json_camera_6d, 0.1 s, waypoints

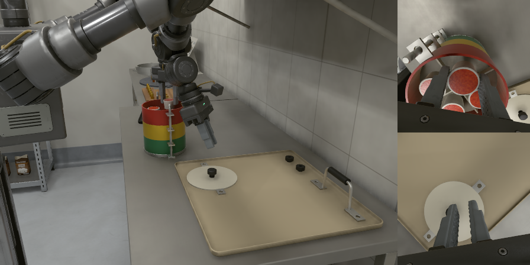R 33 27 937, 39 90 20, -32 33 -89, 16. L -104 -114 1214, 1 94 35, 90 15 -41, 41. Base. Camera 484, 0 -94 -35
{"right": {"position": [0.033, 0.027, 0.937], "rotation": [0.864, -0.279, -0.418, -0.322, 0.332, -0.887], "gripper": 0.016}, "left": {"position": [-0.104, -0.114, 1.214], "rotation": [0.438, -0.313, 0.843, 0.899, 0.147, -0.413], "gripper": 0.041}, "base": [0.000, 0.000, 0.000]}

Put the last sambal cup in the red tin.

{"right": {"position": [0.033, 0.027, 0.936], "rotation": [0.867, -0.287, -0.408, -0.310, 0.332, -0.891], "gripper": 0.016}, "left": {"position": [-0.104, -0.092, 1.223], "rotation": [0.437, -0.314, 0.843, 0.899, 0.146, -0.412], "gripper": 0.049}, "base": [0.001, 0.000, -0.001]}
